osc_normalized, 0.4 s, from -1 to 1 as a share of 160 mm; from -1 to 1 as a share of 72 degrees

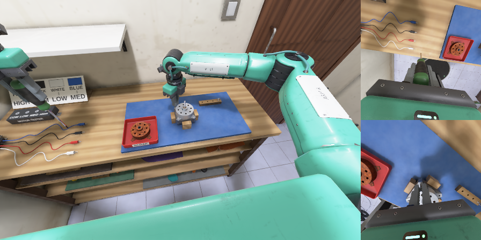R 614 -73 99, 0 0 -100, 70 -72 0, 8. L 492 349 301, 0 0 -100, -2 -100 0, 29. Base. Head -10 50. Camera 131 -12 548, 63 -11 -77, -17 -98 0

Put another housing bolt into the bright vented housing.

[-0.001, 0.001, -0.037, 0.000, 0.000, 0.000, 1.00, 0.000, 0.000, 0.000, 0.000, 0.000, 0.000, 1.00, 0.000, 0.000, 0.000, 0.000, 0.000]
